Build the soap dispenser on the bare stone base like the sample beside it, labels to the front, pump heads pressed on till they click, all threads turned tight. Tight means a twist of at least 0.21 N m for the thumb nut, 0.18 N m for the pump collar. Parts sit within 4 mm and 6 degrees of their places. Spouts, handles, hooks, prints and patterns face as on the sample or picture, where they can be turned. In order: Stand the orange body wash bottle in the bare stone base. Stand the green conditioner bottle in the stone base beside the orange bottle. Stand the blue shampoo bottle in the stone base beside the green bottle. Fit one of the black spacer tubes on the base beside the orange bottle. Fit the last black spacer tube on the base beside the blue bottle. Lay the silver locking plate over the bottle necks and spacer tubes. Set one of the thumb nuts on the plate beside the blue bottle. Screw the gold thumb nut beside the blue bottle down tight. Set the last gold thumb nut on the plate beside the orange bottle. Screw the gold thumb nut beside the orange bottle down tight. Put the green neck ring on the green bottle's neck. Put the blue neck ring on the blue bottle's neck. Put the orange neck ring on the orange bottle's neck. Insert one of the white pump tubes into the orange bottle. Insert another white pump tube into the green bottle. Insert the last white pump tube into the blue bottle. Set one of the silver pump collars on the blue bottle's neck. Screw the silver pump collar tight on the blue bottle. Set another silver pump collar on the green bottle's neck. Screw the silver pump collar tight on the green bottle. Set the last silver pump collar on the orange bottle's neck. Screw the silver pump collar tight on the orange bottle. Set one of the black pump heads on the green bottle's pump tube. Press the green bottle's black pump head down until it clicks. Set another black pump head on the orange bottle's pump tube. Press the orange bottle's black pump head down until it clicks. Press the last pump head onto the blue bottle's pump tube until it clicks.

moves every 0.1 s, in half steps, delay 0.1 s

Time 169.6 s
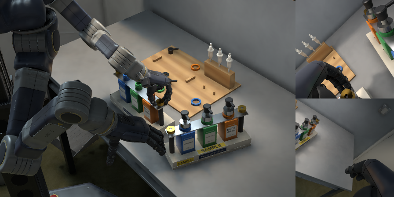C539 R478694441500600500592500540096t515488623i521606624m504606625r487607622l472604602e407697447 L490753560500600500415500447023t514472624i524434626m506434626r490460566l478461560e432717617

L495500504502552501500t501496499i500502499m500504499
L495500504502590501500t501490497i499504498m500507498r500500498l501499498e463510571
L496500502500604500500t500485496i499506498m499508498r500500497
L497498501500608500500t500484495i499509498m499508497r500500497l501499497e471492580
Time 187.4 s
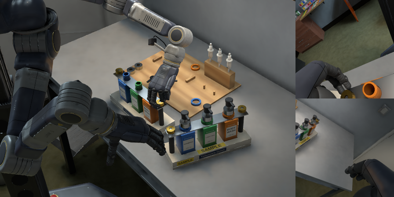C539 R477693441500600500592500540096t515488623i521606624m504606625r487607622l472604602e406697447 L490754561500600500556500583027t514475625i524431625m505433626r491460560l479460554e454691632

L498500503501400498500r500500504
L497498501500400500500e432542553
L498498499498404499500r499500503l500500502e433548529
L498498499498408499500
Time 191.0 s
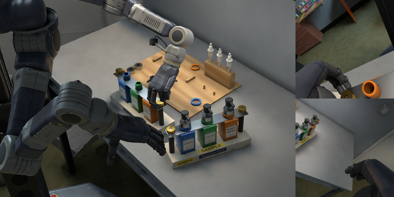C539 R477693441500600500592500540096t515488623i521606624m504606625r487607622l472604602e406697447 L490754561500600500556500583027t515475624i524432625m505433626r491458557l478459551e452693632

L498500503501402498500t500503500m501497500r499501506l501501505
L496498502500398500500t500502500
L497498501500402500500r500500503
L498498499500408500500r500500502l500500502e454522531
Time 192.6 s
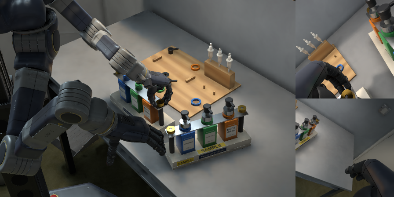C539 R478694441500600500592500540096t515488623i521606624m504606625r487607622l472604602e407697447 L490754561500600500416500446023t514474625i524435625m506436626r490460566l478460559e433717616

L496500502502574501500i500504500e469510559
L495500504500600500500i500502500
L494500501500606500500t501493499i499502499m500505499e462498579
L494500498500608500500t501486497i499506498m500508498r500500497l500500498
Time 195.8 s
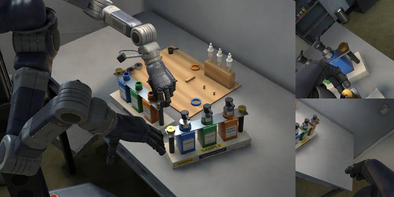C539 R477693441500600500592500540096t515488623i521606624m504606625r487607622l472604602e407697447 L490754561500600500453500588026t515473625i524429625m506434625r490460566l478461560e433704647

L497498501500524500500t500491498i499504500m500503499r500500499l501500499
L497500501500526500500t501484495i499507499m500507497r500500497l501500497
L497500501500526500500t500490497i500504499m500505498
L497498501500526500500t500489497i500502499m500505498r500500497l501500497
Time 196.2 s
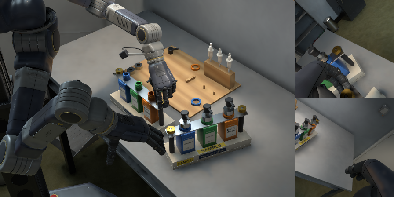C539 R477693441500600500592500540096t515488623i521606624m504606625r487607622l472604602e407697447 L490754561500600500470500596022t516470624i523433625m506434625r490460564l479461557e436702647

L497498501500526500500t500487496i500503499m500507497r500500497l501499497
L496498499500526500500t499486496i499504499
L496498499500526500500t499485495i499504499m500508497r500500497l500500498
L496498499500526500500t499483495i499505499m500508497l500500498
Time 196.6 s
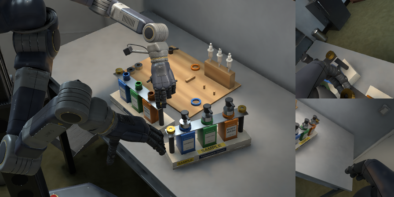C539 R478693441500600500592500540096t515488623i521606624m504606625r487607622l472604602e407697447 L490754561500600501487500599020t517470624i523433624m506435625r490460561l479460554e439700646

L496498499498528499500t498481494i499506499m500509497r500499497l500500498
L494498498498528499500i500507498l500499498e521486488
L494498498500526500500t496481493r500499498
L494498498500526500500r500499498l500499499
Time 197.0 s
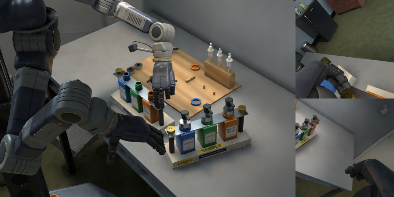C539 R478693441500600500592500540096t515488623i521606624m504606625r487607622l472604602e406697447 L490754561501600500507500600019t519469624i523434624m506436625r490459558l479460552e442698644

L494498498499528502500
L493498500499528502500t494481493i499506499r500499499l500499499
L493498500500522500500
L493498500502512501500
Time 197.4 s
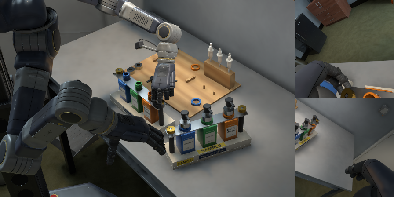C539 R478693441500600500592500540096t515488623i521606624m504606625r487607622l472604602e406697447 L490754561501600499526500597019t519469624i523434624m506436625r490458556l478459551e446696641

hold
Lt492481493r499499499
L491498499500502500500
Lt495490497i500504499m500504498
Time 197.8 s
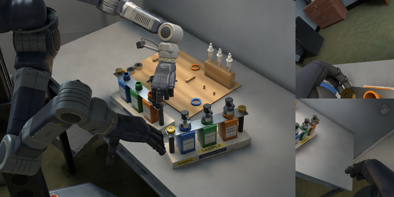C539 R478693441500600500592500540096t515488623i521606624m504606625r487607622l472604602e406697447 L490754561500600500528500596019t519469624i523433625m506436625r490457556l478458551e447696639

L493498500500500500500t500499500i500501500m500501500r501501500
Lt501501500i500498500m500499500
L493498500500498500500t500502500i500497500m500497500
L494500501500492500500t500502500i500496500m500496500
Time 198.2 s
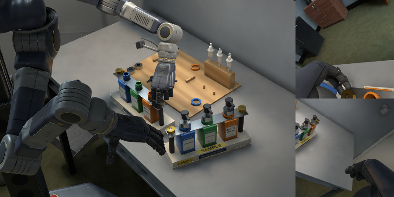C539 R477693441500600500592500540096t515488623i521606624m504606625r487607622l472604602e406697447 L490754561501600500528500596023t520472624i523433625m505435625r491458556l478458550e447696640

L498500503500478500500i500499500
L498500503500468500500t500500499i500501500
L499498502500464500500e482506522
L499498502500468500500t496496500i500503500m501504500r499502510l501503509
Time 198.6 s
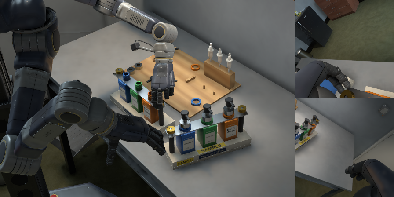C539 R477693441500600500592500540096t515488623i521606624m504606625r487607622l472604602e406697447 L490754561500600500510500599027t519473624i524431625m505431625r491458556l478458550e444698642

L499498502500482500500t496498501i500503501
Lt497501501m501504501
L497500501t498503500i500504500m500499500
L497500501500508500500i500506500m500499500
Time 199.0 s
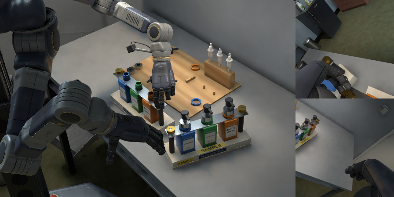C539 R477693441500600500592500540096t515488623i521606624m504606625r487607622l472604602e407697447 L490754561500600500499500600024t516473625i524434626m506434626r490460565l479461559e442698645

L498500503500518500500
L498498503501524498500t500495499i500501499m500503499
L498498503500526500500t501485497i499505498m500507498r500499498l500499498
L498500503500526500500t502478494i498509496m500511496r500500497l501500497
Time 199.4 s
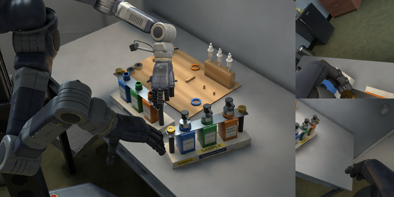C539 R477693441500600500592500540096t515488623i521606624m504606625r487607622l472604602e407697447 L490754561501600500513500599023t515473624i524436626m506434625r490460566l479461559e444697643

L499498502500526500500t501484496i499508498m500508497r500500497l501500497
L499498502500526500500i499509497r500500497l501500497
L497498501498526499500t499483495i499510497m499509497r500500497
L497498501498526499500t498481493i498511496m499510496r500500497l500500498
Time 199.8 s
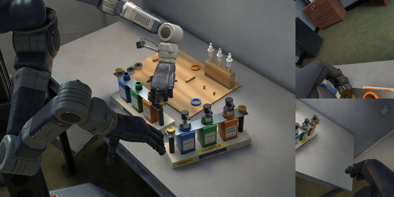C539 R477693441500600500592500540096t515488623i521606624m504606625r487607622l472604602e407697447 L490754561500600500532500595020t518471624i524436625m506436625r490460562l479461555e447696639

L499498502500526500500t498479493r500499497l500500498
L499498502500526500500t497480493l500499498e522482479
L497498501500526500500t495481493r500499498l500499498
L497498501500522500500
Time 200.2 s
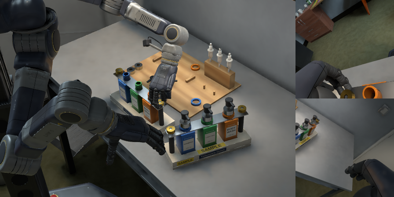C539 R477693441500600500592500540096t515488623i521606624m504606625r487607622l472604602e407697447 L490754561500600500550500587018t520470624i523437625m505436625r490459558l479460553e451693635

Lt493481493r500499498l500499499
hold
hold
Lt495489497i499506498m501505498
Lt500499500i500501500m500501500r500500501
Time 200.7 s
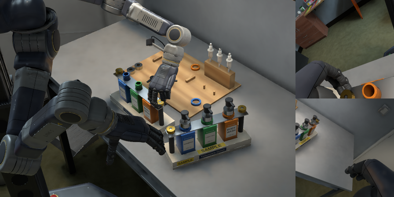C539 R477693441500600500592500540096t515488623i521606624m504606625r487607622l472604602e406697447 L490754561500600500556500583019t521471624i523436625m505436625r490458557l478459552e453692633

Lt500501500i500499500m500499500
Lt499502500i500497500m500497500
Lt499503500i500496500m500496500
L498496503t498505500i500495500m500494500r500501501l500501501
L499476504t496505500i500495500r500500502l501502503
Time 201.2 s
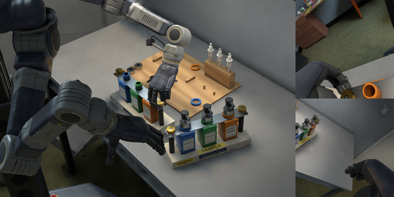C539 R477693441500600500592500540096t515488623i521606624m504606625r487607622l472604602e406697447 L490754561500600500556500583026t521474624i523433625m505433625r490458557l478459552e453692633

L502456511500498500500t496504500i500496500m501496500r500501506l501501505
L513454538500490500500t496508500i500492500m501492500l500501504
L525464566500482500500r500501504
L533490582500478500500i500495500l500500502e484490545
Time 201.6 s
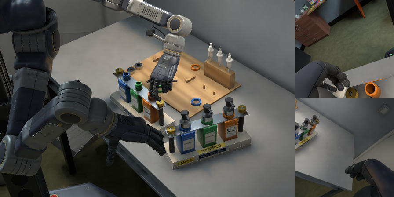C539 R477693441500600500592500540096t515488623i521606624m504606625r487607622l472604602e406697447 L493745568500600500550500587044t516483624i524424625m506423625r490460563l478461557e452690639

L535514590500476500500r500500502e479496541
L527524594500474500500l501500502e470508543
L516526596500472500500r500500502e462514544
L499528597501472498500e450518548
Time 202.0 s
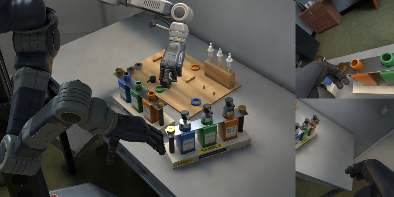C539 R478693441500600500592500540096t515488623i521606624m504606625r487607622l472604602e406698447 L499749586500600499534501594047t515484624i524422625m506422625r490460565l479461559e447690647

L483528595501474498500e439520550
L468528592500474500500e430524549
L458530588500474500500e423526544
L458544578500478500500e428528530
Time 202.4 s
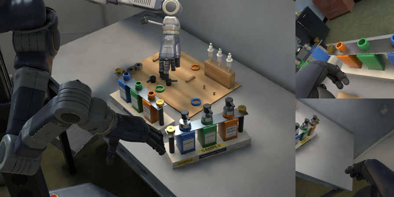C539 R477693441500600500592500540096t515488623i521606624m504606625r487607622l472604602e406697447 L495755607501600500514500599047t515485624i524422625m506422625r490460566l479461559e434694658

L462560566500482500500e439530514
L472578547502486501500e461530497
L482584529502490501500e481526485
L491570513e497520483
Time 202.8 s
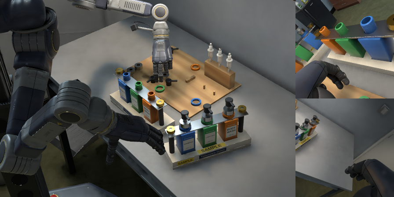C539 R477693441500600500592500540096t515488623i521606624m504606625r487607622l472604602e407697447 L488770619500600500501500600047t515485624i524422625m506422625r490460566l479461559e420701661

L497546505
L497522501
hold
hold
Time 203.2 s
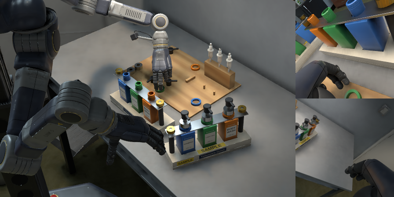C539 R477693441500600500592500540096t515488623i521606624m504606625r487607622l472604602e407698447 L487779620500600500500500600047t515485624i524422625m506422625r490460566l479461559e420704658

hold
L503512499
L504524498
L501524498
L498516499t500496500i500504500m500504500
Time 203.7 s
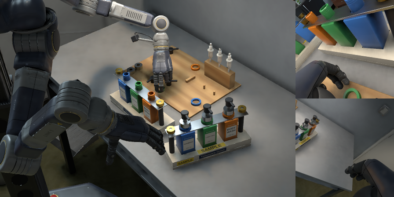C539 R477693441500600500592500540096t515488623i521606624m504606625r487607622l472604602e407698447 L488781620500600500500500600047t515485624i524422625m506422625r490460566l479461559e421705657

L497508501t500495500i500505500
L499502502500498500500m500504500
L499500502t499496500i500504500m500504500
L497500501498500499500t499496500i500504500m500504500
